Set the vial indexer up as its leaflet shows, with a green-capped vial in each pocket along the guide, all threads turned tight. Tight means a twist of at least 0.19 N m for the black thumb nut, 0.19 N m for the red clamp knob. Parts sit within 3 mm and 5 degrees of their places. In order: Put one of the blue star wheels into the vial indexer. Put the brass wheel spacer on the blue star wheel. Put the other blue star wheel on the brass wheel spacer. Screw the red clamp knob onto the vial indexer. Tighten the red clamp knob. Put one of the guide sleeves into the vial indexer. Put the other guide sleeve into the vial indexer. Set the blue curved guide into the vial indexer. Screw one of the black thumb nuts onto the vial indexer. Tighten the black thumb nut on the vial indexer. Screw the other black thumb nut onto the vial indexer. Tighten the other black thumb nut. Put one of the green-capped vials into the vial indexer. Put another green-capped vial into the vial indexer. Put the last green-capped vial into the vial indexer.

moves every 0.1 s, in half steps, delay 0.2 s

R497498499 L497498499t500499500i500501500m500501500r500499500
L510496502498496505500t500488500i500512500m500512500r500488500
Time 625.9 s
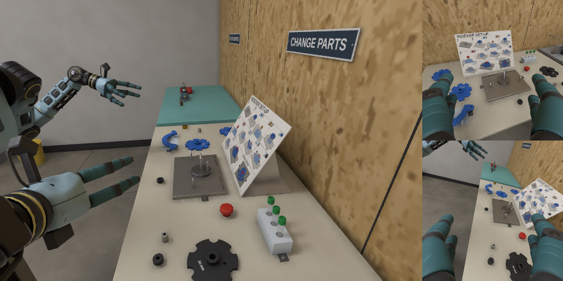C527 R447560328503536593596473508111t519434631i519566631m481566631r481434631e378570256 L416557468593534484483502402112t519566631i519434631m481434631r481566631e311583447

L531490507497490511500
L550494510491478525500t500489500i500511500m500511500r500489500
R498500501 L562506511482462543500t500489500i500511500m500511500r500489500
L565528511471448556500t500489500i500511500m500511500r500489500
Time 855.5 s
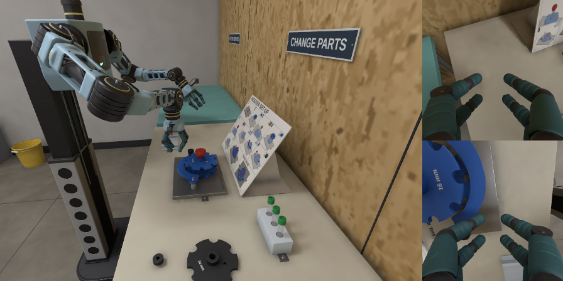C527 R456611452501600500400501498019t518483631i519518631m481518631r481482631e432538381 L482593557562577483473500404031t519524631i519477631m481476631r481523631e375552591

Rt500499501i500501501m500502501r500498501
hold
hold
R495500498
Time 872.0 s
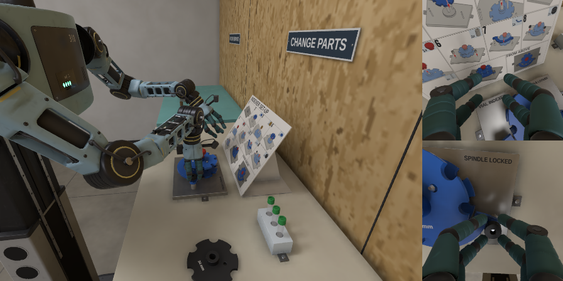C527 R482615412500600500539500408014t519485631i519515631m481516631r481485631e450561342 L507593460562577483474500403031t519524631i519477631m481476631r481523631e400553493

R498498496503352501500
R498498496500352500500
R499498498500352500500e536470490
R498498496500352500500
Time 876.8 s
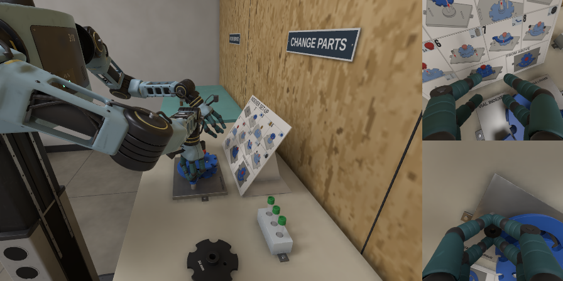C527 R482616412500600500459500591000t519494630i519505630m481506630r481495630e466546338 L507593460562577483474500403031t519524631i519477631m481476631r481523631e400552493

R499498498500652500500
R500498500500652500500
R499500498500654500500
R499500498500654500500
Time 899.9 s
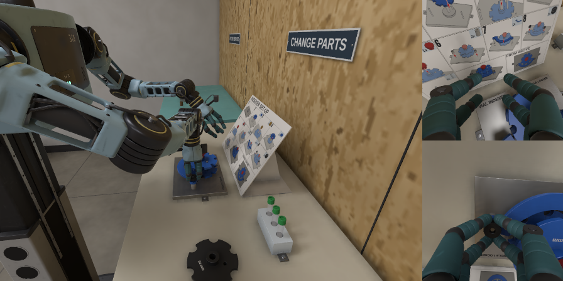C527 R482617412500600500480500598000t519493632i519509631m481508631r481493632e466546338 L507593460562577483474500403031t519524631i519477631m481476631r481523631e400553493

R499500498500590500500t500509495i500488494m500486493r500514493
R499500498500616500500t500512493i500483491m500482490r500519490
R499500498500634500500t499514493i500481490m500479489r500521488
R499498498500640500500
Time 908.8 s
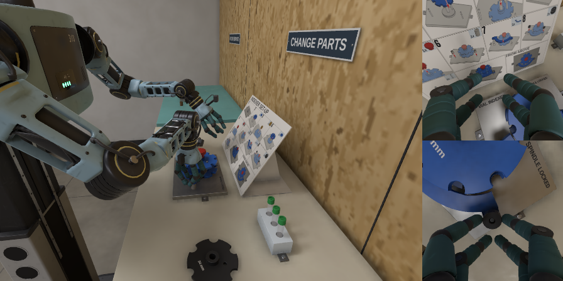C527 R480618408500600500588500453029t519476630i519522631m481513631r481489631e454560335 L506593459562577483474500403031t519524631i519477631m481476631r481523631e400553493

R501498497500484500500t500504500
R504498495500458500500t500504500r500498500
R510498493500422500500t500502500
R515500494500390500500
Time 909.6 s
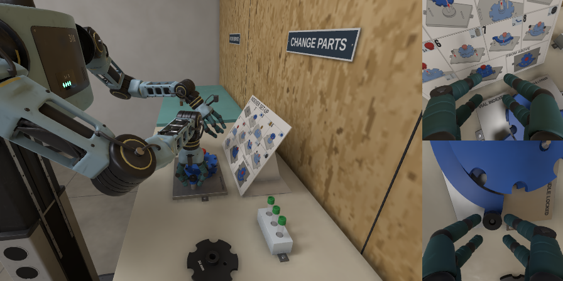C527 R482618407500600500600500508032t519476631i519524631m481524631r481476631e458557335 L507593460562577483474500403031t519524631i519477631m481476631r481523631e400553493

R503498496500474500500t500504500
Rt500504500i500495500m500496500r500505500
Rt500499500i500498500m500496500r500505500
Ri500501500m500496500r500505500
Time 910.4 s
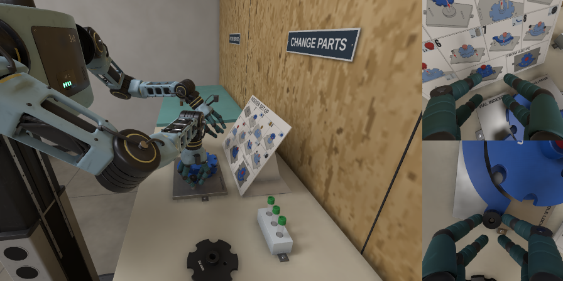C527 R484618407500600500593500538026t519478631i519521631m481515631r481486631e460554335 L507593460562577483474500403031t519524631i519477631m481476631r481523631e400553493

Rm500496500r500505500
Rm500496500r500505500
Rm500496500r500505500
Rt500506498i500490497m500493497r500507496
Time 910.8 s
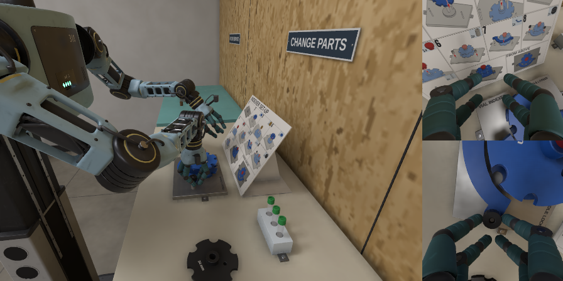C527 R484618407500600500593500538026t519478631i519521631m481510631r481492631e460554335 L507593460562577483474500403031t519524631i519477631m481476631r481523631e400553493

Rt500516494i500475489m500479488r500521487
Rt499500500i500498499m500496499r500501499
Rt500509497i500484494m500485493r500515493
Rt500519492i500471485m500473483r500527482
Rt500526488i500462478m500465474r500535473
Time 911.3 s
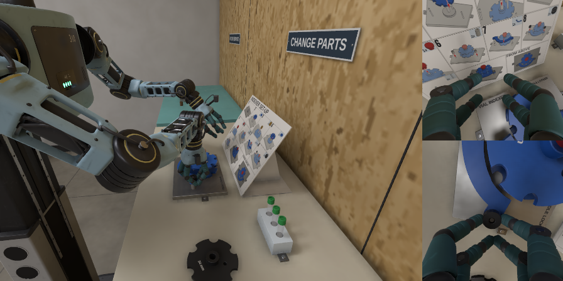C527 R484618407500600500593500538022t519480630i519518631m481507630r481495630e460554335 L507593460562577483474500403031t519524631i519477631m481476631r481523631e400553493

hold
R496498497500506500500
R495498498500516500500
R494498497500530500500e497502499
R491498496500544500500
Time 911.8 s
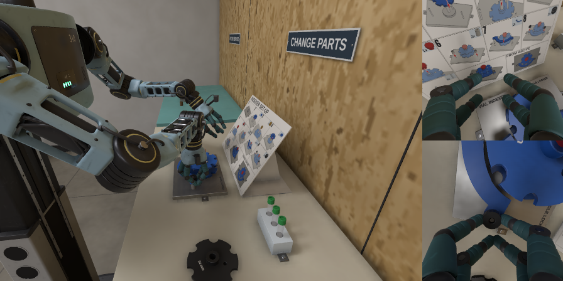C527 R484618407500600500593500537019t519482630i519517630m481506630r481497630e460554335 L507593460562577483474500403031t519524631i519477631m481476631r481523631e399553493

R489498497500550500500
R489498497500546500500
R492498497500534500500
hold
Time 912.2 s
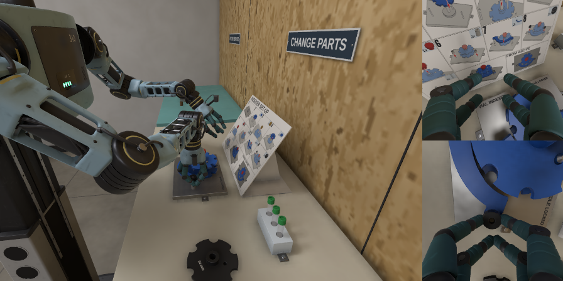C527 R483618407500600500599500515018t518482630i519517630m481506630r481497630e459556334 L507593460562577483474500403031t519524631i519477631m481476631r481523631e399553493

hold
hold
hold
hold
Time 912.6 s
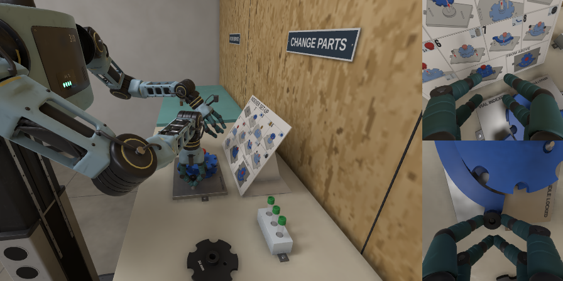C527 R482618407500600500600500505018t518482630i519517630m481506630r481497630e458556334 L507593460562577483474500403031t519524631i519477631m481476631r481523631e399553493

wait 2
R497498495
hold
Rt501523489i499464477
hold
R495498496
Ri499464477
Ri499464477
R495498496500504500500i499464477
R495498496500510500500i498464477
R494498497500520500500i498464477
R491498496500530500500i498464477
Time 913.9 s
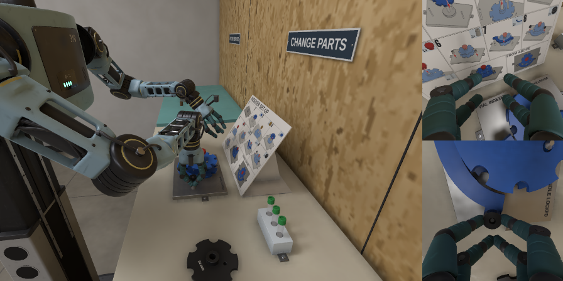C527 R482618407500600500600500504018t518483629i519517630m481506630r481497630e458556334 L507593460562577483474500403031t519524631i519477631m481476631r481523631e399553493

R489498497502538499500i498464477
R490498498502538499500i498464477
R492498497500532500500i498464477
R492498497500522500500i498464477
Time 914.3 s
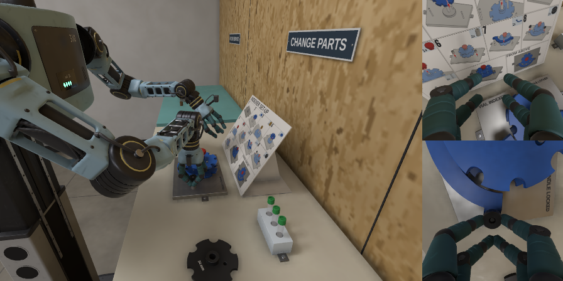C527 R481618407500600500599500490018t518482629i519517630m481506630r481497630e456558334 L507593460562577483474500403031t519524631i519477631m481476631r481523631e399553493

R495498498i498463477
Ri498463477
Ri498463477
Ri498463477
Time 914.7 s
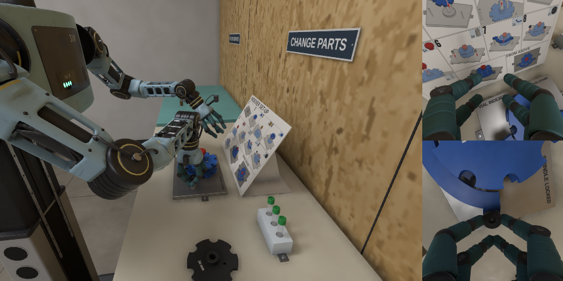C527 R481618407500600500598500479018t518482629i519517630m481506630r481497630e456558334 L507593460562577483474500403031t519524631i519477631m481476631r481523631e399553493

Ri497463477
Rt501517492i498471484m500473482r500527481
Rt500506498i499489496m500490495r500510495
Rt500499500i500501500m500501500r500499500
Rt500497500i500503500m500503500r500497500
Rt500495500i500504500m500505500r500495500
Rt501489501i500508500m500515500r500482500
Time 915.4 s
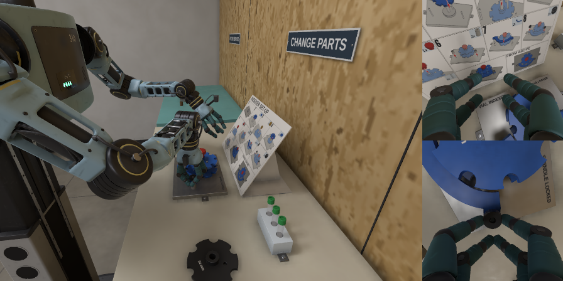C527 R481618407500600500598500478022t517481630i519520631m481508630r481495630e456558334 L507593460562577483474500403031t519524631i519477631m481476631r481523631e399553493

Rt501492501i500508500m500515501r500482501
Rt501498501i500504500
Ri500499500
Ri500498500m500503500
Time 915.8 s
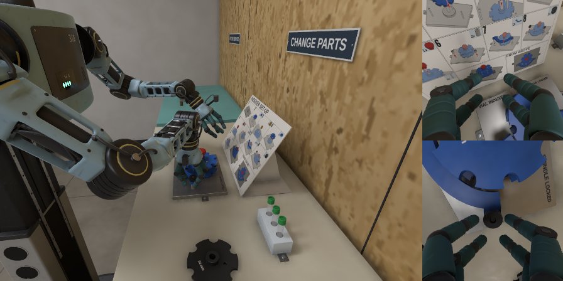C527 R480618407500600500598500478038t518472630i519527631m481522631r481479631e456559334 L507593460562577483474500403031t519524631i519477631m481476631r481523631e400553493

Rr500498500
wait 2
R500472496
R507446487502502499500m500499500r500501500e517486484
R536436456508506494500t500504499i500493498m500492498r500508498e523486449
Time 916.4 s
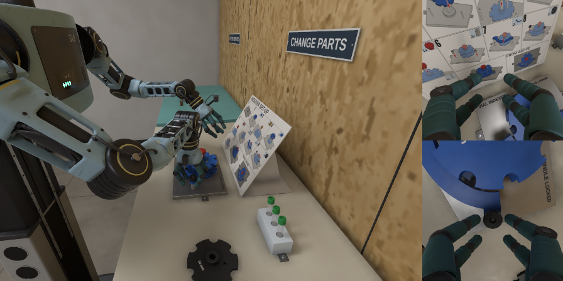C527 R480617407500600500597500478034t518475631i519525631m481525631r481475631e456558334 L507593460562577483474500403031t519524631i519477631m481476631r481523631e400553493

R569444421514512488500t500503500i500497500m500498500r500502500
R595462392525522483500t500506499i500491498m500490498r500510498
R609476375533528476500t500499501i500501501m500501501r500499501
R614484368540532472500t500499501m500502501r500498501
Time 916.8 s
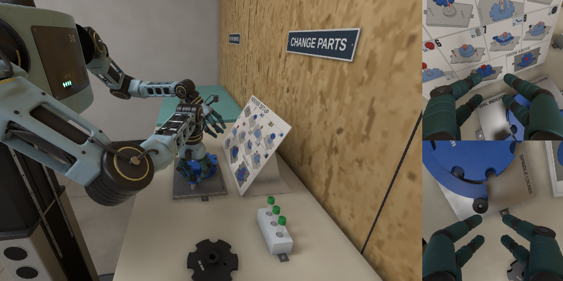C527 R489608399505600506596497473026t518478630i519521630m481520630r481479630e458557323 L507593460562577483474500403031t519524631i519477631m481476631r481523631e400553493

R617486365543534471500
R617484365546534471500e454484364
R617482365547534473500r500499500e451478377
R615480366548534475500m500501500e451474393
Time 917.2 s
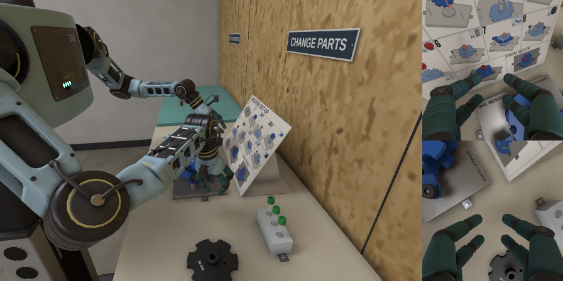C527 R507606380521594525589492455029t518477631i519522631m481522631r481478631e453556301 L507593460562577483474500403031t519524631i519477631m481476631r481523631e399553493

R614478364549532477500e453474410
R615480366547530478500e464474431
R612484374542526480500
R595500401531518486500
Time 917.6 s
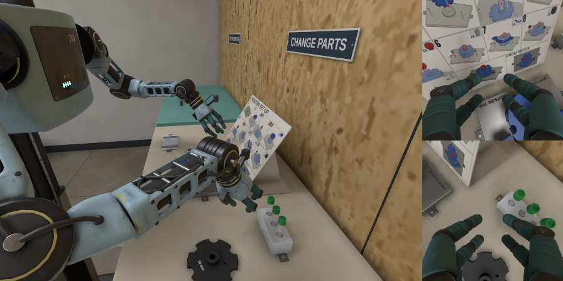C527 R522603363535584541581495441029t518477631i519523631m481522631r481478631e448554289 L507593460562577483474500403031t519524631i519477631m481476631r481523631e399553493

R573516432519512490500
R545520465
hold
hold
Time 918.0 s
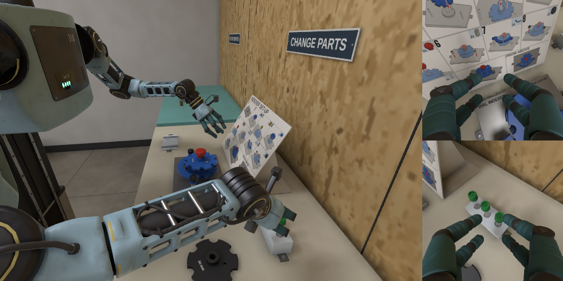C527 R538604347545573551574500433029t518477631i519523631m481523631r481478631e446551284 L507593459562577483474500403031t519524631i519477631m481476631r481523631e399553493

hold
R497500499
hold
hold
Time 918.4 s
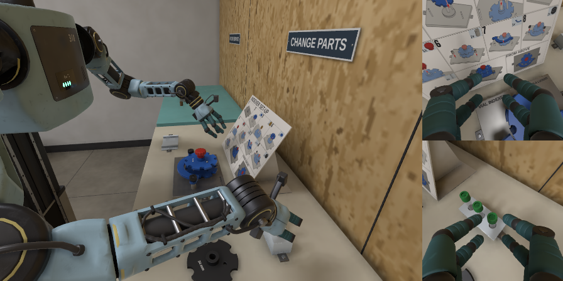C527 R539605347546573551574500433029t518477631i519523631m481523631r481478631e446552285 L507593459562577483474500403031t519524631i519477631m481476631r481523631e399553493

hold
R498500501
R499500503
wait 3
R501518506
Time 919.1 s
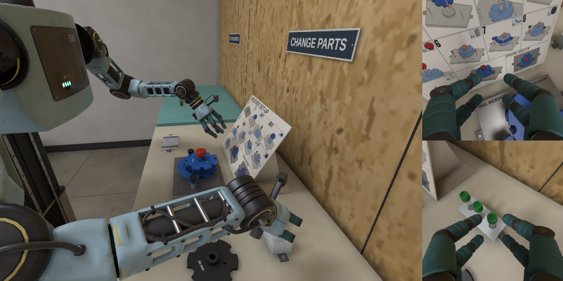C527 R539605347546573551574500433029t518477631i519523631m481523631r481478631e446552285 L507593459562577483474500403031t519524631i519477631m481476631r481523631e399553493

R503534510
R506544512498502501500
R506540511t500505500i500495500m500494500r500505500
R504526507
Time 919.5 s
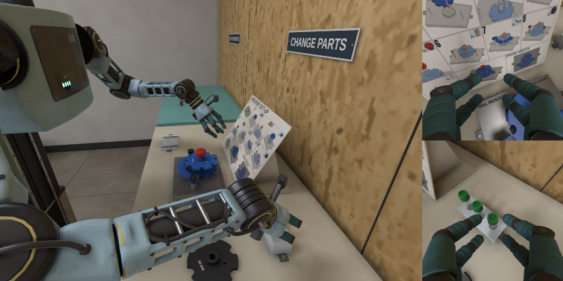C527 R540609348546573551574500433029t518477631i519523631m481523631r481478631e447553287 L507593459562577483474500403031t519524631i519477631m481476631r481523631e399553493

R500514504500500500500t500505500r500505500
Rt500505500i500495500m500494500r500505500
Rt500505500i500495500m500494500r500505500
Rt500505500i500495500r500505500
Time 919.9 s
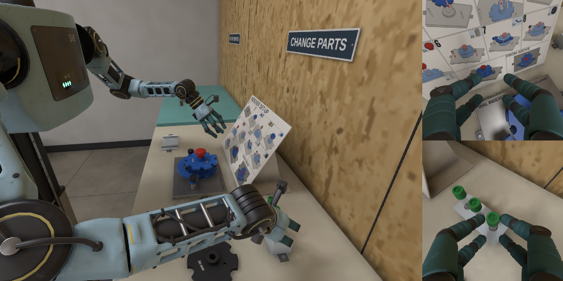C527 R541612350546573550574500432019t518482631i519518631m481517631r481482631e447554290 L507593460562577483474500403031t519524631i519477631m481476631r481523631e399553493

Rt500500499i500501500m500494500r500505500
Rm500494500r500505500
Ri500500499m500494500r500505500
Rm500494500r500505500
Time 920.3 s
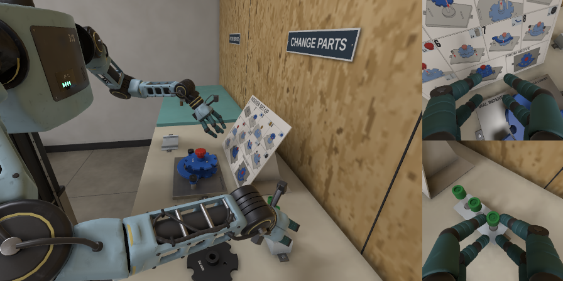C527 R541612349546573550574500432017t518484631i519518632m481511631r481488631e447554290 L507593460562577483474500403031t519524631i519477631m481476631r481523631e399553493

Rr500505500
Rt500501500i500496499m500497499r500503499
Rt500506498i500489496m500490495r500509495
Rt500511496i500482493m500484490r500516491
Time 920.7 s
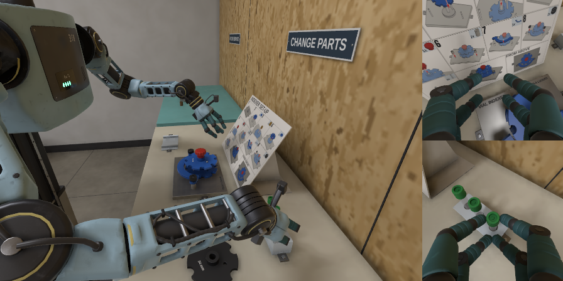C527 R541612350546573550574500432018t518483631i519518631m481506632r481492632e448554290 L507593460562577483474500403031t519524631i519477631m481476631r481523631e399553493

R499496498t500512495i500481492m500482489r500518490 L498494501
R499480498m500482490 L496474513500494500500
R499460498t500512496 L492448529500488500500
R497442499 L489412548500472500500
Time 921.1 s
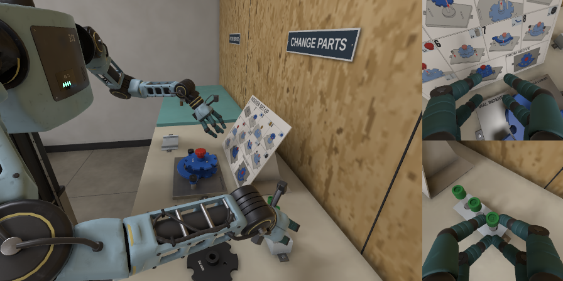C527 R541612349546573550574500432014t518485630i519515630m481504630r481494630e448554290 L507593460562577483474500403031t519524631i519477631m481476631r481523631e399552493

R497430499 L489382565500458500500
R496418502 L487364574500448500500e508468523
R498406501 L486360577500446500500e515470519
R494382505 L488376567500456500500
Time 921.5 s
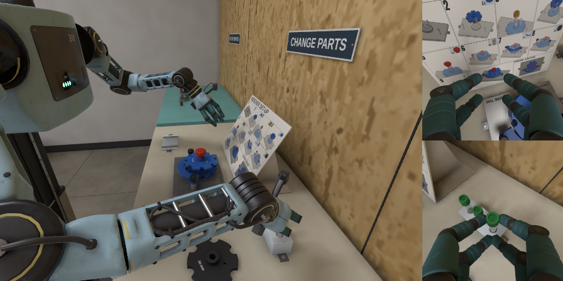C527 R541604349546573550573500432014t518485630i519515630m481504630r481494630e447553287 L506580467564577493488500401031t519524631i519477631m481476631r481523631e399549496

R489362510500502500500 L490402555500468500500
R478350523 L492436536
R466348538500504500500
R449360558 L495486507502496499500
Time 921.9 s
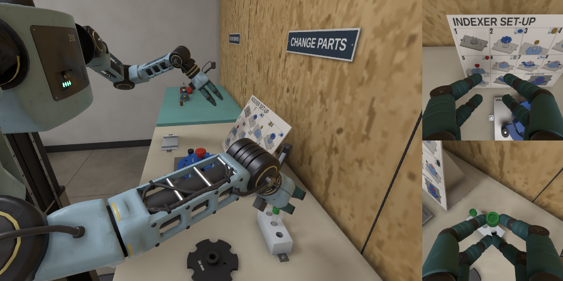C527 R540583351547573550573500431014t518485630i519515630m481504630r481494630e449547282 L504561478564577507512500401031t519524631i519477631m481476631r481523631e401543499

R433374575500504500500e525478505 L496494502
R419394592500504500500e529488516
R408414605e532498531
R399438614501504502500e533510546
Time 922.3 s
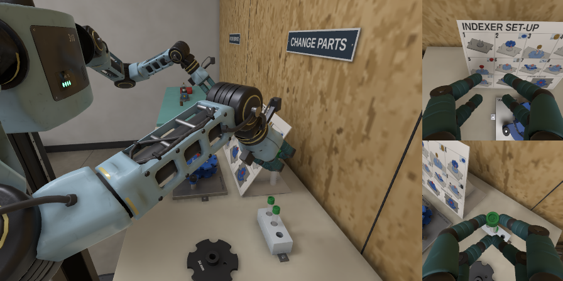C527 R533565359548573548571500430014t518485630i519515630m481504630r481494630e451544282 L504559479564577509513500401031t519524631i519477631m481476631r481523631e401542500

R395456618e535518558
R394476621503504501500
R397492615
R416510594502502499500
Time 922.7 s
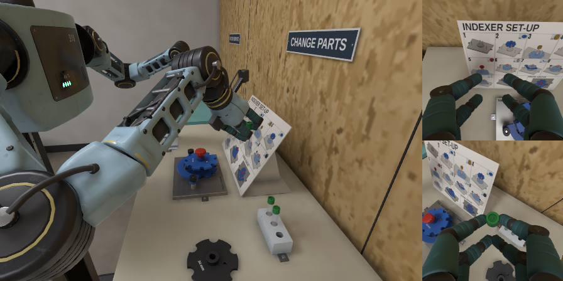C527 R516556378549574547570500428014t518485630i519515630m481504630r481494630e457545290 L504559479564577509513500401031t519524631i519477631m481476631r481523631e401543500

R438522566
R461522538
hold
hold
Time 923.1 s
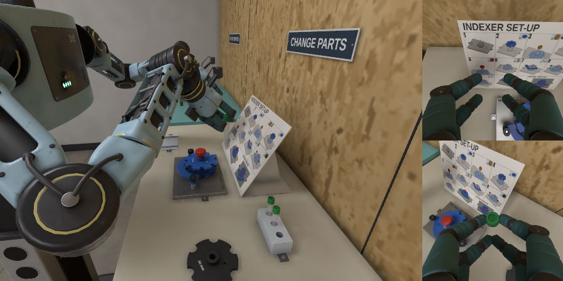C527 R506557390549573547569500427014t518485630i519515630m481504630r481494630e459549297 L504559480564577509513500401031t519524631i519477631m481476631r481523631e401543500

hold
hold
hold
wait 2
R498500496
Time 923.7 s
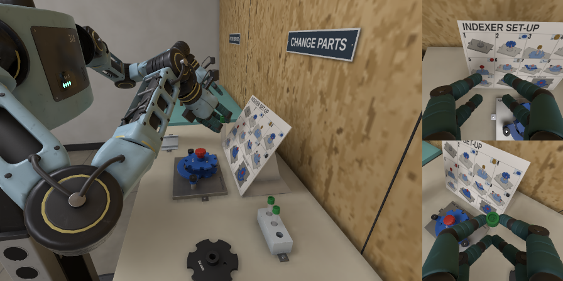C527 R504559392549573547569500428014t518485630i519515630m481504630r481494630e458550299 L504559479564577509513500401031t519524631i519477631m481476631r481523631e401543500

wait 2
R498498496
R498502496 L499502498
R498510496e502506499 L499510498e502512499
R498522496e502520499 L498522496e502524499
R498536496e503536501 L496536497e502540499
R499550498e501550502 L496550497e502552499
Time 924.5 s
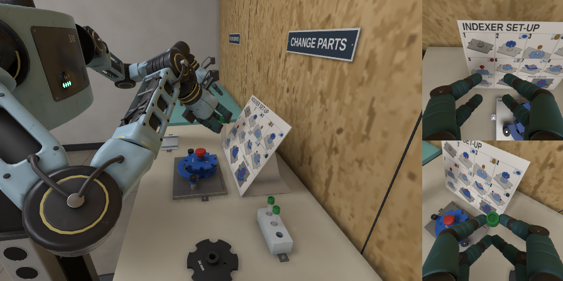C527 R505559392549573547569500428014t518485630i519515630m481504630r481494630e458551298 L504560479564576509513500401031t519524631i519477631m481476631r481523631e401544500

R497564499e498560501 L497564499e499560498
R497570499e497564499 L497570499e499564498
R496570497e497564499 L497570499e499566498
R498566496e498564501 L496564497e499564498
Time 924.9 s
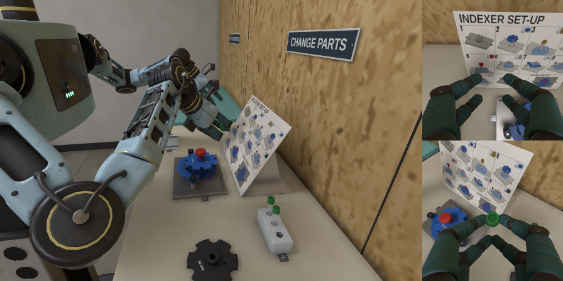C527 R505566392549573547569500428014t518485630i519515630m481504630r481494630e458557298 L504567479564577509513500401031t519524631i519477631m481476631r481523631e401550500

R498562496e500562500 L498562496e502562499
R499560498e501560502 L498560496e502562499
R499560498e501560502 L499560498e502562499
R499558498e501558502 L497556499e502560499
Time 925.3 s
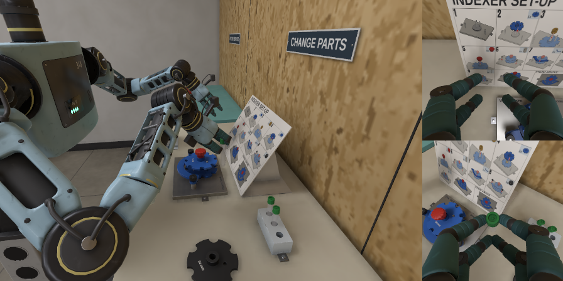C527 R504578392549573547569500428014t518485630i519515630m481504630r481494630e458569298 L504578479564576509513500401031t519524631i519477631m481476631r481523631e400562499

R497558499e501558502 L497556499e502560499
R496556497e501558502 L496556497e502558499
R496556497e501558502 L496556497e502560499
R498558496e501558502 L498558496e502560499
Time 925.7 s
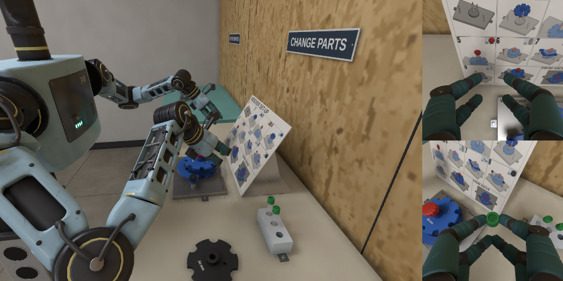C527 R505586392549573547569500428014t518485630i519515630m481504630r481494630e458576298 L504586479564576509513500401031t519524631i519477631m481476631r481523631e400569499

R499558498e501558502 L499558498e502560499
R499556498e501558502 L499556498e502558499
R499554498e501556502 L497554499e503558501
R497552499e504556503 L497552499e503558501
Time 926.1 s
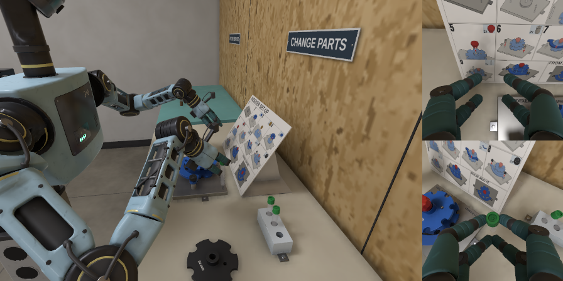C527 R505596392549573547569500428014t518485630i519515630m481504630r481494630e458587298 L504597479564576509513500401031t519524631i519477631m481476631r481523631e400580499

R497546499e506556503 L497546499e505558502
R497536499e506546503 L499536498e507548501
R499522498 Le504532500
hold
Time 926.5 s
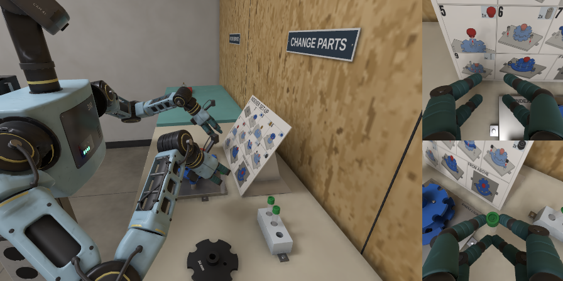C527 R505603392549573547569500428014t518485630i519515630m481504630r481494630e458593298 L504604479564577509513500401031t519524631i519477631m481476631r481523631e401586499

hold
R496502497
hold
hold
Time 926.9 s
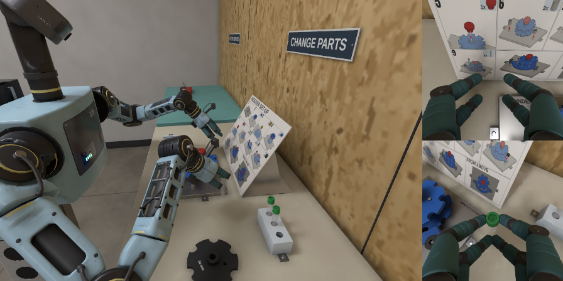C527 R505606392549573547569500428014t518485630i519515630m481504630r481494630e459597298 L504606479564577509513500401031t519524631i519477631m481476631r481523631e401590499

L497500499
R497498499
R493480504
R487456514
R466434538500498500500
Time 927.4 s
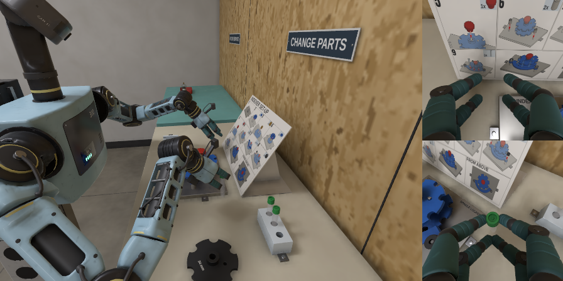C527 R504606392549573547569500428014t518485630i519515630m481504630r481494630e458597298 L504607479564577509513500401031t519524631i519477631m481476631r481523631e401590499

R442422566500496500500
R418424593500494500500
R402434610500494500500
R393448619500494500500e534476638
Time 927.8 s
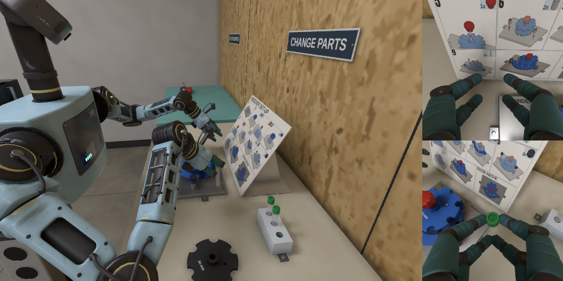C527 R499597398549573548570500428014t518485630i519515630m481504630r481494630e462595304 L504607479564577509513500401031t519524631i519477631m481476631r481523631e401590499

R389460624500494500500e522472642
R389474624500494500500e510472639
R391488620500494500500t500512495i500483494
R410508596
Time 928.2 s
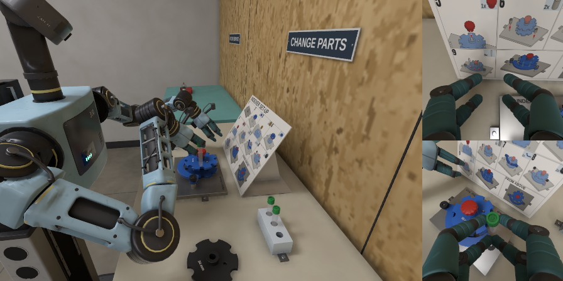C527 R484589416547573549572500430014t518485630i519515630m481504630r481494630e468592325 L504607480564577509513500401031t519524631i519477631m481476631r481523631e401590499

R435528566 L498498496
R462530536
R481522515i500481492
R491510505501498502500
